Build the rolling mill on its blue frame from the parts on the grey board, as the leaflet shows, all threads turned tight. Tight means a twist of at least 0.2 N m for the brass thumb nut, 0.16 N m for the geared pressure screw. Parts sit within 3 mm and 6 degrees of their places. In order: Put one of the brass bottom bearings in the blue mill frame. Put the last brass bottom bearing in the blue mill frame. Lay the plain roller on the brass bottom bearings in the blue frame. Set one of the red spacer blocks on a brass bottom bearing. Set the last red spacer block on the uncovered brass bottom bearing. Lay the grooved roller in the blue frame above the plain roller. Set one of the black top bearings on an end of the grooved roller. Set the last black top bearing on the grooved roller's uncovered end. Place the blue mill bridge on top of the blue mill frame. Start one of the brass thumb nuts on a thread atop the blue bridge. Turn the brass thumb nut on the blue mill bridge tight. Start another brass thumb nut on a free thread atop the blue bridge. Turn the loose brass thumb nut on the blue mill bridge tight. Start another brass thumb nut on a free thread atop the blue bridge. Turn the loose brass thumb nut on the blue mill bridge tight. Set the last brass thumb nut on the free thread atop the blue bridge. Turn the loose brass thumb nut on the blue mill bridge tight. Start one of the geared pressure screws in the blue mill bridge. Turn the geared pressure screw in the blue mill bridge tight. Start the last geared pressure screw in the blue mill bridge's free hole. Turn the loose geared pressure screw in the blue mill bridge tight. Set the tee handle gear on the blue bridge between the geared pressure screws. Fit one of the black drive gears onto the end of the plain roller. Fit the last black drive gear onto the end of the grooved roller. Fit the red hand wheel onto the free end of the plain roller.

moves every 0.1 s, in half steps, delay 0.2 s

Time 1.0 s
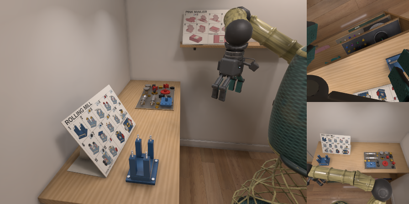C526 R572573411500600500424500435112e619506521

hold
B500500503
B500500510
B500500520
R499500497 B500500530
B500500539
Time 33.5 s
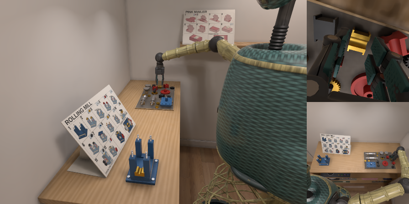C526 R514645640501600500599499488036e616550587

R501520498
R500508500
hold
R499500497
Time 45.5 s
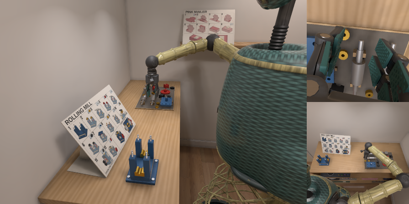C526 R498629547500600499403501525050e610547585

R504516580502488501500
R502518547
R500520520503498499500
R498514504
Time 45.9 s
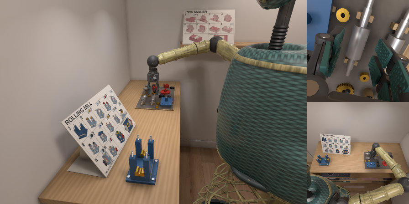C526 R499633565500600499401500514050e615550586

hold
hold
hold
hold
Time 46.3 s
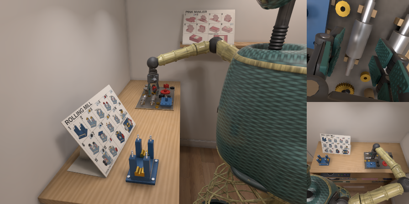C526 R499635566501600500401501513050e614551586

hold
hold
R499498497
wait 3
R500512500500500500496e499514502
R500528500500502500500
R499546502
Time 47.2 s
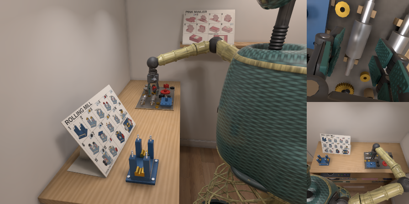C526 R499636565501600500401501513049e614552587

R500556500
R499546497
R498528499
R501512498
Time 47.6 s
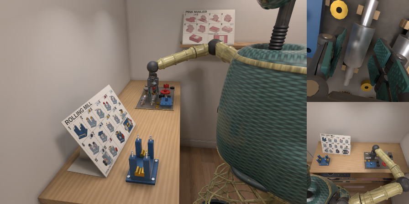C526 R499646566501600500401501514046e612556587

R501504498
hold
R500498500500500500477
hold
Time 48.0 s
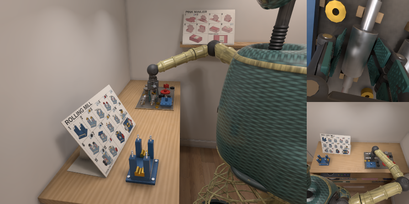C526 R498649566501600500401501514046e612556587

hold
R501500498
hold
hold
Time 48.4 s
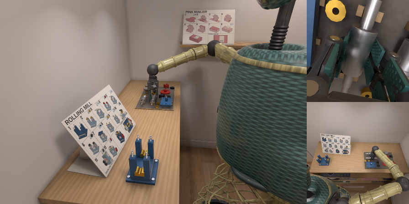C526 R498648566500600500401500514033e612556587

R499488497
R499472497
R498444499
R499422497
R500412491
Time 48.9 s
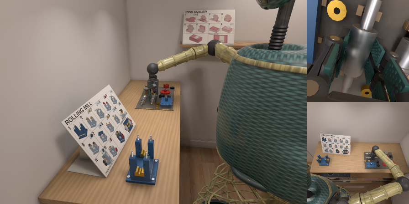C526 R498643566501600500401501514033e613554587

R499422479e510476498
R496446456
R495470431500500500500
R492478405
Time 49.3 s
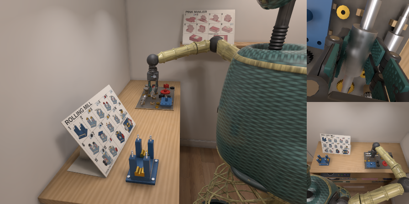C526 R498628559500600500401500514033e614549586

R490480385
R491480379
R492480377e447486486
R491480379e442484482
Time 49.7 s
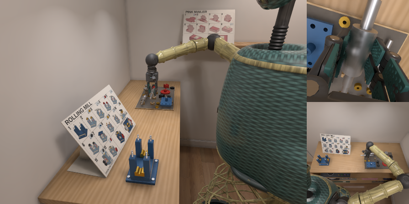C526 R497625538500600500401500514033e606544584

R490482376e437482479
R490480376e432480475
R490480376
R492480377
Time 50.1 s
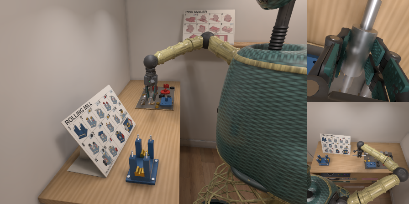C526 R495621508500600500401500514033e592540579

R492480377
R490480376
R490480376e417482450
R491480379
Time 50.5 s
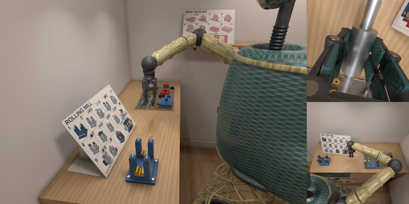C526 R493617481500600500401500514033e574534569

R491480379
R492480377
R490478376
R489478378e421484423
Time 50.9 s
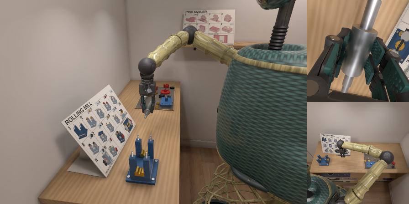C526 R491614454500600501401500514033e555529555

R491480379
R491480379
R492480377
R490480376
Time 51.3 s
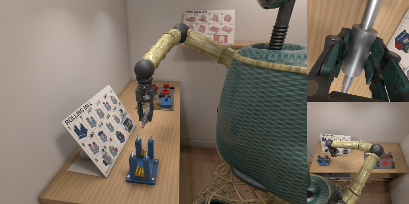C526 R489610427501600500401500514033e538525537

R492486381
R492490395
R493498412
R495512436
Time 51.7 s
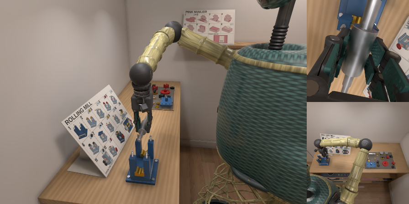C526 R488608404501600501401500514033e526522515

R495530458
R497554479e478536481
R497566492
R499554497
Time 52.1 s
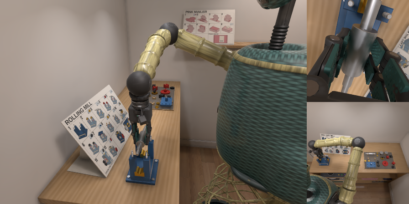C526 R487616394500600500401500514033e519526506

R500532500
R502512501
hold
hold
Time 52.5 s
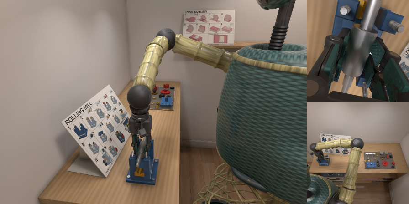C526 R487625393500600500401500514033e517531505

hold
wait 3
R501496503
hold
hold
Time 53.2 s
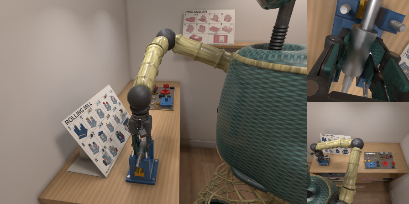C526 R487625394500600500401500514033e517531505

hold
R501506498
R501516498
R500528500
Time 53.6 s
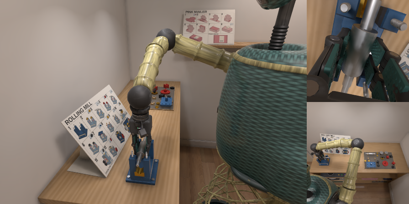C526 R487626394500600500401500514033e517531505

R500536500
R500532500
R502524501
R503516499
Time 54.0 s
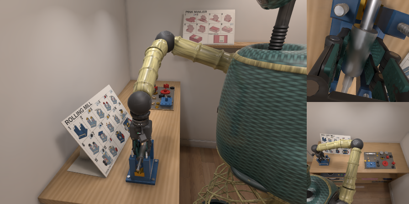C526 R487633394500600500401500514033e516535504

R503512499
R500510500
R500510500
R500510500
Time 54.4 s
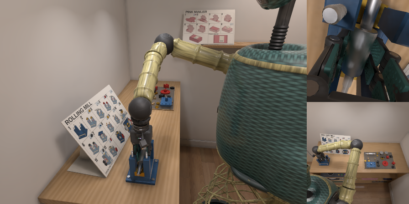C526 R487637394500600500401500514033e515538504

R500508500
hold
hold
R503500499500500500511
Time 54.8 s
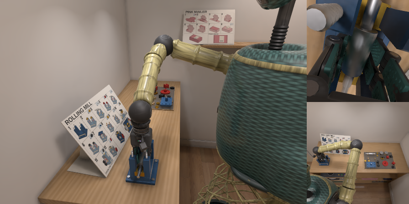C526 R487640394500600500401500514033e514539503

hold
hold
R500500500
hold
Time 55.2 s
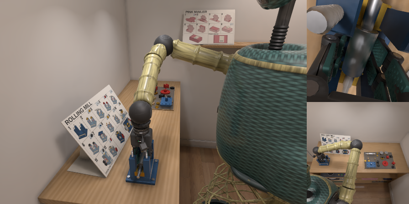C526 R487640394500600500401500514044e514539503

hold
R500488500
R500470500
R500444500
R500424500
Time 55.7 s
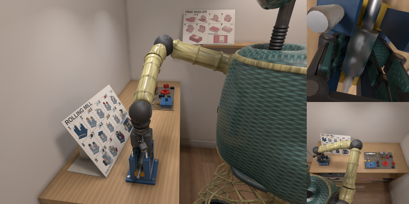C526 R487637394500600500401500514044e515537504

R500408500
R500402500500500500503
R499412506
R498430514500502500500
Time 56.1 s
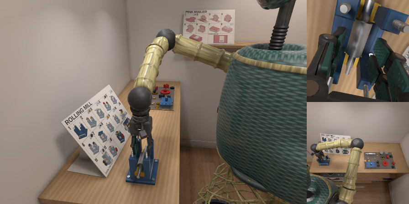C526 R487618394500600500401500514045e519527506

R492462536
R485490559501504498500
R479510587501506498500
R475524605500506500500
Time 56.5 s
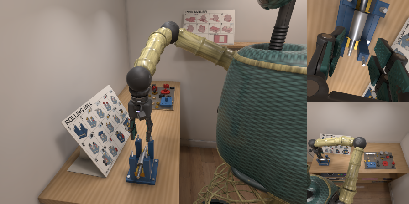C526 R486608399500600500401500515047e524523513

R475540610500506500500
R476552606500506500500
R475560603500508500500
R474558603502508501500e532542564
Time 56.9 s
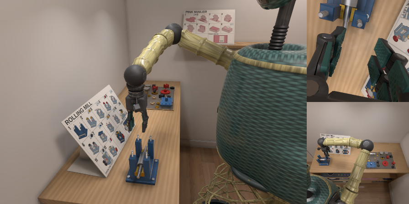C526 R480616425500600499402500521047e532528530

R477552591502506501500e528538553
R482542576500504500500
R489530552
R493516530502502501500
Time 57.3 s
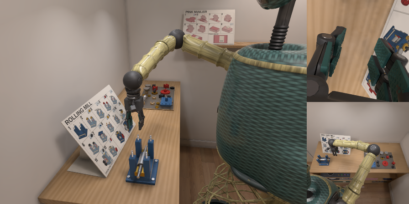C526 R475627443500600499403500525047e538537542

R494506513
hold
R501500498
hold
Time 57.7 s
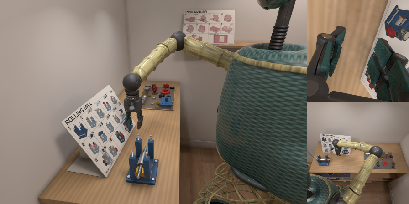C526 R473630449500600500403500526047e540538544

hold
hold
B500500496
B500500486
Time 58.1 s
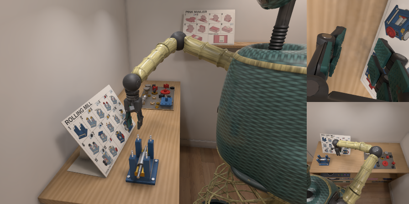C526 R474630449500600500403500526047e540538544

B500500473
R501498503 B500500459
B500500448
R501500503 B500500438
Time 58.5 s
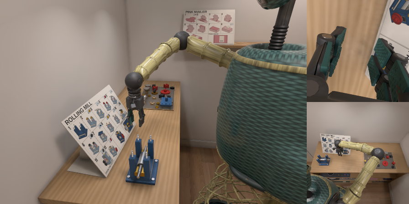C526 R479630463500600500407500535047e551538549

R502500501 B500500432
B500500428
B500500428
R500500500 B500500430
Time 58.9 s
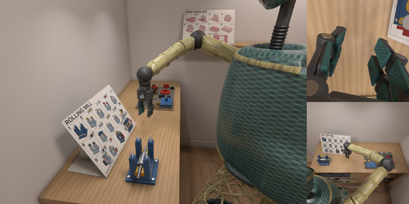C526 R492630487500600500415500552047e582538560

B500500435
B500500444
B500500454
R497500496 B500500467
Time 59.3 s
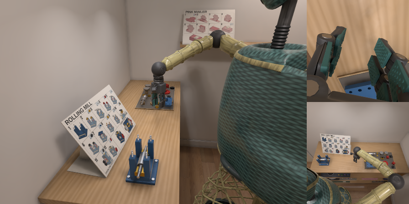C526 R511630511500600500426500568047e614538564

B500500481
R496500498
R496500498
hold
